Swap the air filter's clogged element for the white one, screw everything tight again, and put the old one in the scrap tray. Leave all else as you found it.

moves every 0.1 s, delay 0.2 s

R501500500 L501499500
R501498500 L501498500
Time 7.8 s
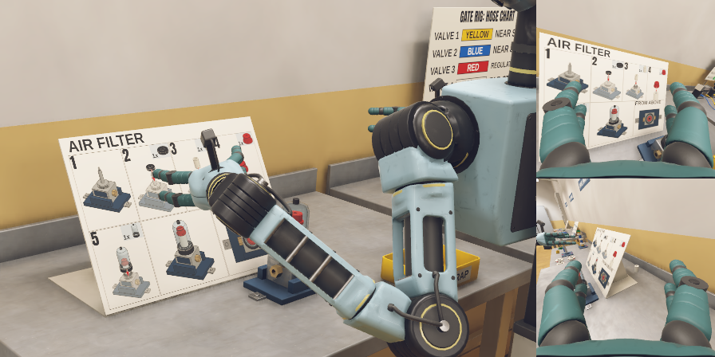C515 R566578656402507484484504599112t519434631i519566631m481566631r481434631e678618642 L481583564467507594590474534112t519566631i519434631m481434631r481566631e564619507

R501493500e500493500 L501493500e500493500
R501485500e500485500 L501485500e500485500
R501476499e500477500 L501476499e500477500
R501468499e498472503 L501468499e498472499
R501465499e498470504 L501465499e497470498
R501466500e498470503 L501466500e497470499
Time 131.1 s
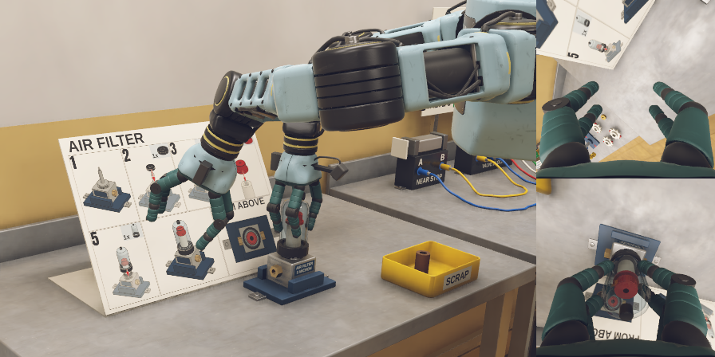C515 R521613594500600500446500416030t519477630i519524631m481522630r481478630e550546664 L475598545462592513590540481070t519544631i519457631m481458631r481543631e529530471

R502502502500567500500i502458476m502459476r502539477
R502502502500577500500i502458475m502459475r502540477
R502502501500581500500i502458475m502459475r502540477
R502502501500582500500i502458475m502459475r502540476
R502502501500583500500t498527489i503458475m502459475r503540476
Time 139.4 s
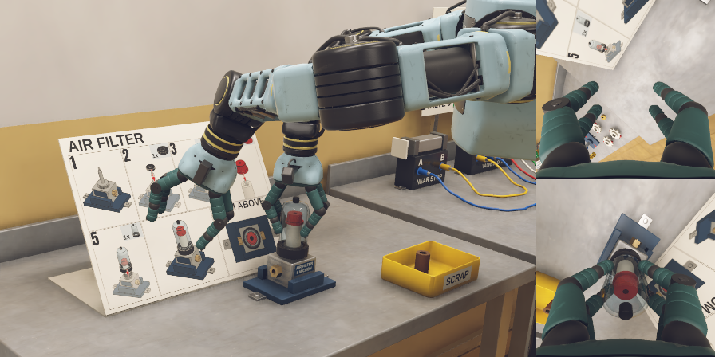C515 R521613594500600500411500545031t520477630i519524631m481522631r481478631e550545663 L475598545462592513590540481070t519544631i519457631m481458631r481543631e529530471

R500499501500580501500
R500499501500580501500
R500499501500580501500
R500499501500579501500e508518499
R500499502500579501500
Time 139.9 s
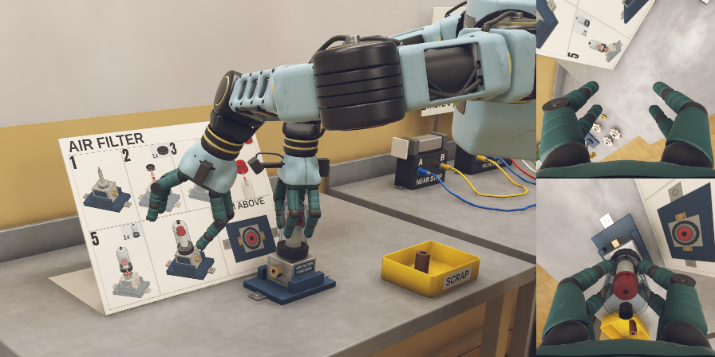C515 R521613593500600500484500599031t520477630i519524631m481522631r481478631e551550663 L476598545462592513590540481070t519544631i519457631m481458631r481543631e529530471

R500499502500579501500t499525489i500459477m500461477r500540477
R500499502500580501500
R500499502500580500500
R500499503500580500500
R500499503500579500500
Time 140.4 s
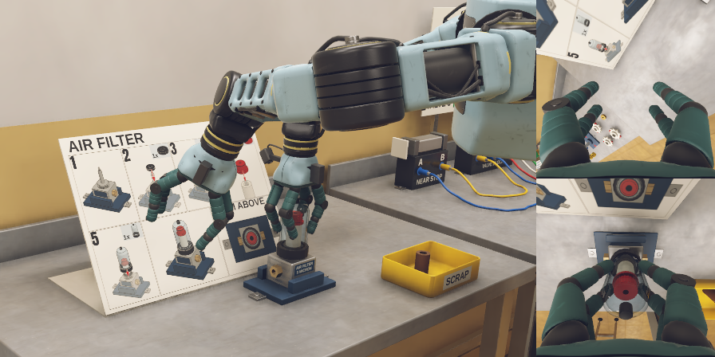C515 R521613593500600500584500555031t520477630i519524631m481522631r481477631e555558662 L475598544462592513590540481070t519544631i519457631m481458631r481543631e529530471

R501499503500579501500
R501499503501579501500
R501499503501580500500
R501499503500580500500
R502499503500580500500
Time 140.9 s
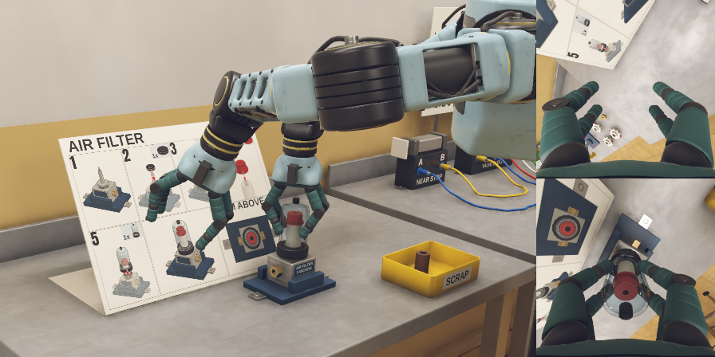C515 R521613593500600500589500455031t520477630i519524631m481522631r481478631e558564660 L475598544462592513590540481070t519544631i519457631m481458631r481543631e529530471

R502499502500579500500
R502499502501575500500
R502499502501556500500
R502499502501534500500
hold
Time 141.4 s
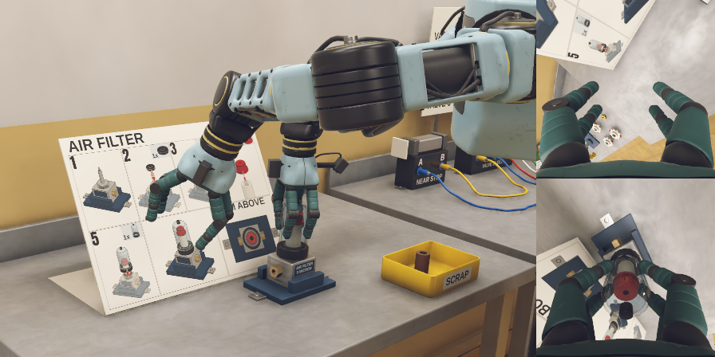C515 R520613593500600500510500401031t520477630i519524631m481522631r481478631e563571657 L475598545462592513590540481070t519544631i519457631m481458631r481543631e529530471

R502499502500505500500
hold
hold
R502499501500498500500t499519493i501467485m501468485r501532485
R502499501500497500500t500507499i500488497m500488497r500512497
R502499501500495500500t500499500i500501500m500501500r500499500
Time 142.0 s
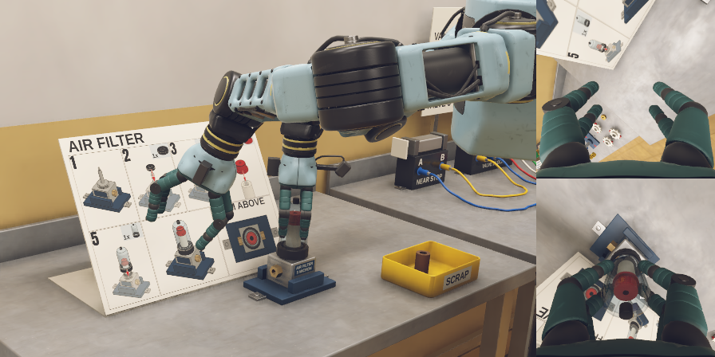C515 R520613594500600500497500400031t520477630i519524631m481522631r481478631e563572656 L475598545462592513590540481070t519544631i519457631m481458631r481543631e529530471

R502499501500491500500t500497500i500503500m500503500r500497500
R502499501500474500500t500495500i500504500m500504500r500495500
R502499501500456500500t499494500i500504500m500506500r500494500
R502499501500441500500i500504500m500506500r500495500
R502500501500434500500i500502500m500506500
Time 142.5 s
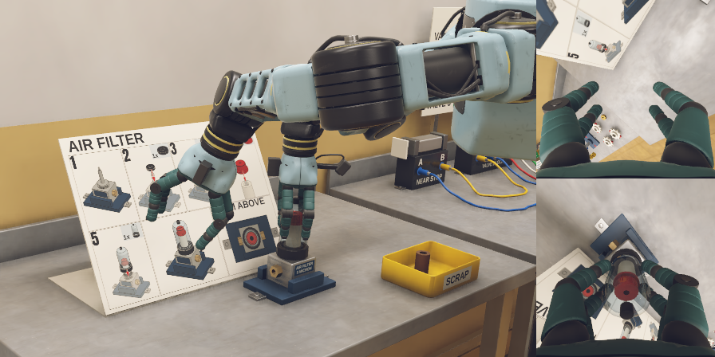C515 R521613594500600500519500402041t520472631i519529631m481527631r481472631e562570657 L475598545462592513590540481070t519544631i519457631m481458631r481543631e529530471

R501500501501432500500m500502500
R501500501501431500500
R501499500500431500500i500499500m500499500
R501499501500434500500
R501499501500451500500
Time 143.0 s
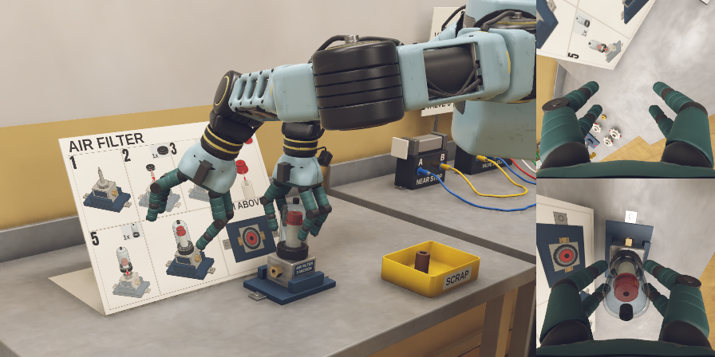C515 R521613594500600500588501452045t519469630i519531631m481532631r481469631e558564660 L475598545462592513590540481070t519544631i519457631m481458631r481543631e529530471

R501499501500471500500
hold
hold
hold
hold
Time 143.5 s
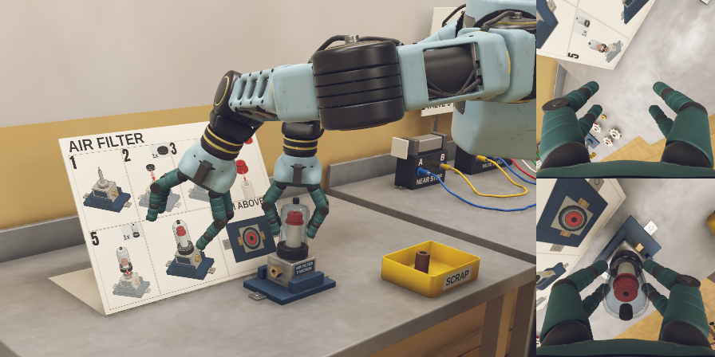C515 R521613594500600500600500494045t519469630i519530631m481531631r481469631e557561661 L475598545462592513590540481070t519544631i519457631m481458631r481543631e529530471

Rt500505501i500494500m500494500r500506500
Rt500502500i500495499m500496499r500504499
R501500500500502500500t500512497i500480495m500480495r500519495
R501500500500503500500t500505500i500495500m500495500r500505500
R501500500500505500500i500502501m500502501r500498501
R501499501500509500500t500508499i500485496m500485496r500515496
R501500501500524500500t499519492i500467485m500467485r500533486
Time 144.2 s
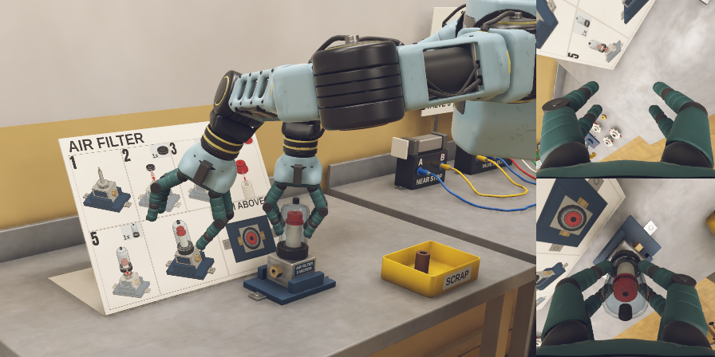C515 R521613594500600500600500492033t519476630i519524631m481526631r481474631e557561661 L476598545462592513590540481070t519544631i519457631m481458631r481543631e529530471

R501500500500539500500t499528486i500456473m500455474r500543475
R501500500500552500500t500521491i500464481m500464482r500536482
R501499500500558500500t500519493i500467484m500466485r500532485
R501499500500560500500t499521491i500463481m500463481r500536482e510517492
R501499500500560501500t499524489i500460477m500459477r500540478
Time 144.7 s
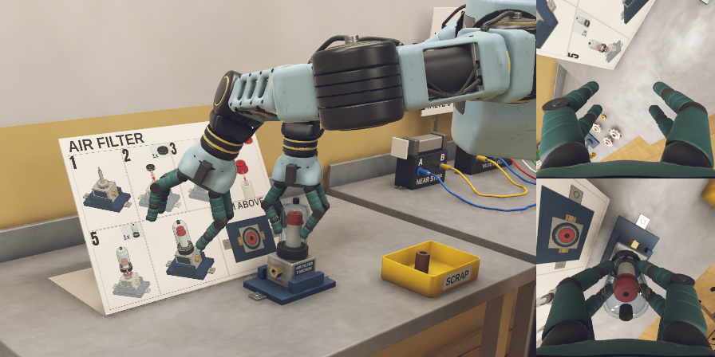C515 R521613594500600500588500453028t519478630i519523631m481524630r481476630e558564660 L475598545462592513590540481070t519544631i519457631m481458631r481543631e529530471

R501499501500555501500t499525488i500458475m500458475r500541476
R500499501500548501500
R500499501500540500500
R500499501500533500500
R500499501500527500500
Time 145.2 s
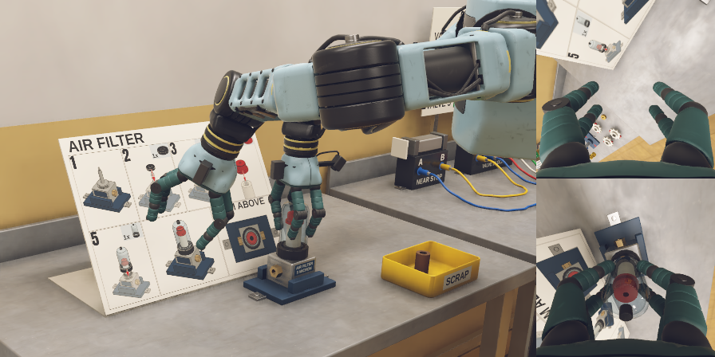C515 R521613594500600500535500406028t520478629i519522631m481524630r481477630e562570657 L475598545462592513590540481070t519544631i519457631m481458631r481543631e529530471

R500499501500521500500
R500499501501515500500
hold
R501500501500500500500
hold
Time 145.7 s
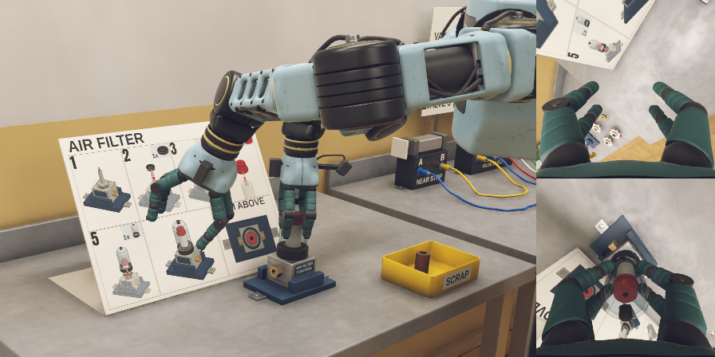C515 R521614593500600500508500400026t520479629i519521630m481524631r481477630e563572656 L475598545462592513590540481070t519544631i519457631m481458631r481543631e529530471

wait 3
R501500501500502500500t499520492i500465481m500462481r500536482
Rt499509497i500484494m500483494r500517494
Rt500499500i500501500m500501500r500499500
R501500501500501500500t500497500i500503500m500503500r500497500
Rt500496500i500504500m500504500r500495500
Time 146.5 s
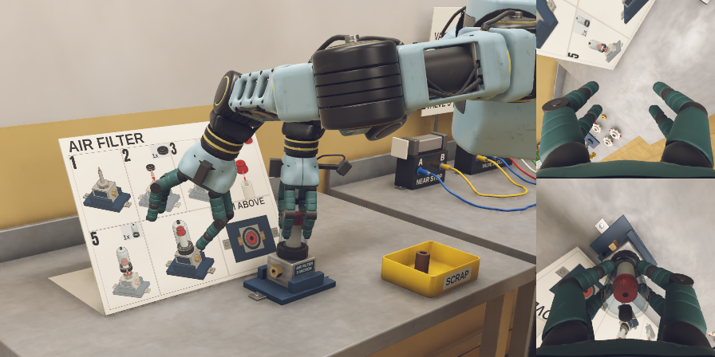C515 R521614593500600500511500401028t520478629i519522631m481526631r481476630e563571657 L475598545462592513590540481070t519544631i519457631m481458631r481543631e529530471

R500498501t499485501i500517500m500513500r500486500
R500487501500501500500t499469501i500531499m500528499r500471500
R501474500500502500500t499476501i500526499m500521500r500478500
R501458501t499487500i500514500m500513500r500487500e483480504
R503447503m500503500r500497500e477466512
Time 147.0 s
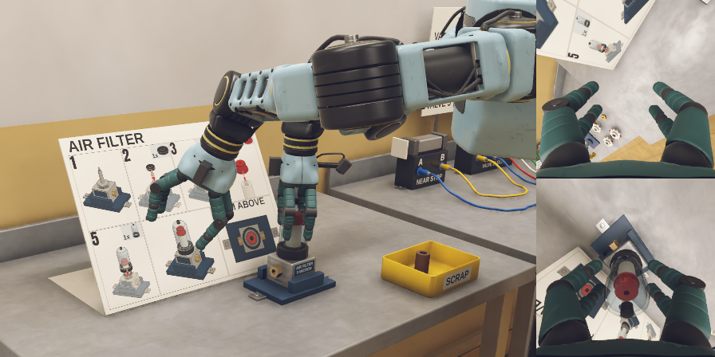C515 R521611594500600500510500400080t519451631i519547631m481548631r481452631e562571657 L475598545462592513590540481070t519544631i519457631m481458631r481543631e529530471

R507444516498498501500e481454529
R514449531495494501500e497450547
R523462552490487503500e529458569
R532476569486480504500e563465582
R538486581483475507500e595467585
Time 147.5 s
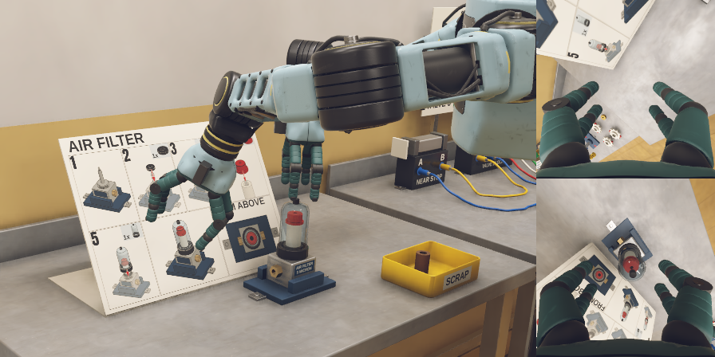C515 R523592600498600495514496401086t518449631i519551631m481551631r481449631e559556669 L475598544462592513590540481070t519544631i519457631m481458631r481543631e529530471

R541492585481472509500e616457576
R539494580483474510500e617442558
R535495572487478510500
R526495556491484508500
R518496541495490506500
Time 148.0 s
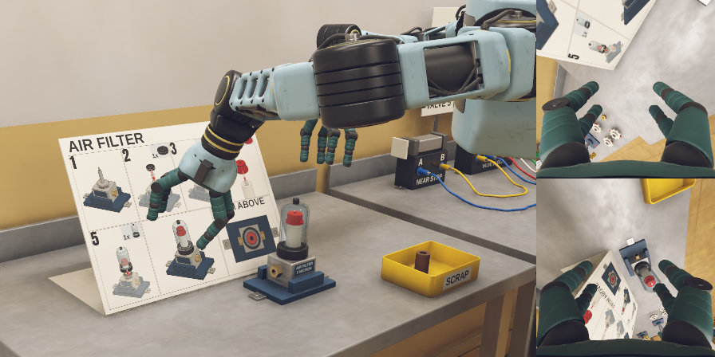C515 R538588630493595471546477414086t518449631i519551631m481551631r481449631e599539696 L476598545462592513590540481070t519544631i519457631m481458631r481543631e529530471

R511497524497494503500
hold
R503499505
hold
hold
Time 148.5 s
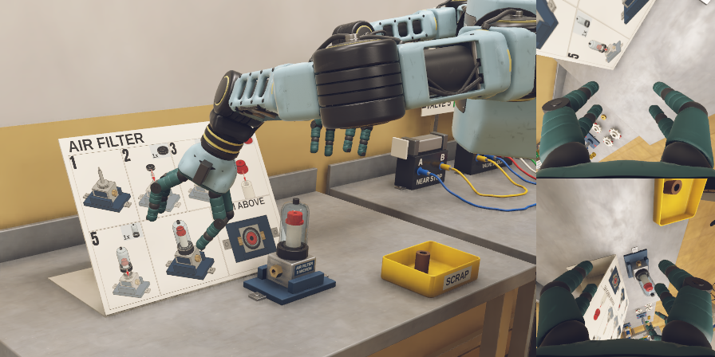C515 R542587640491593465555475420086t518449631i519551631m481551631r481449631e613525697 L475598545462592513590540481070t519544631i519457631m481458631r481543631e529530471

hold
hold
hold
R501500499
R501500498
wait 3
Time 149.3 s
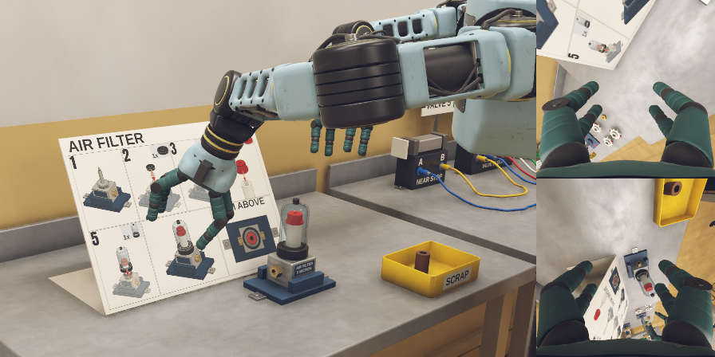C515 R542587640491593465555476420086t518449631i519551631m481551631r481449631e613525697 L475598545462592513590540481070t519544631i519457631m481458631r481543631e529530471

hold
hold
hold
hold
hold
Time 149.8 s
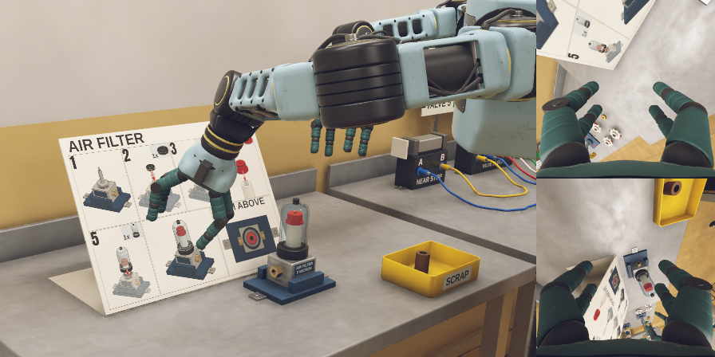C515 R542587640491593465555475420086t518449631i519551631m481551631r481449631e613525697 L475598545462592513590540481070t519544631i519457631m481458631r481543631e529530471

hold
hold
hold
hold
hold
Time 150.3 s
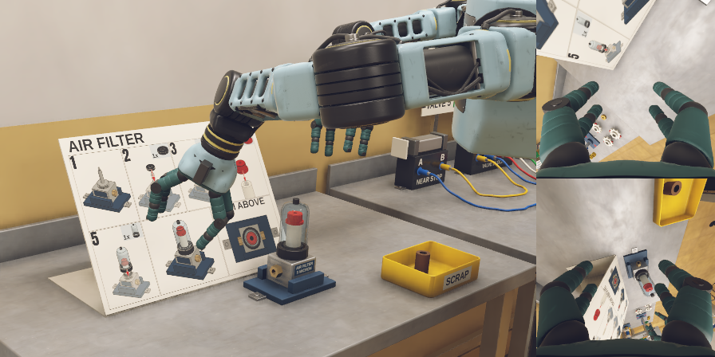C515 R542587640491593465555475420086t518449631i519551631m481551631r481449631e613525697 L475598545462592513590540481070t519544631i519457631m481458631r481543631e529530471

done
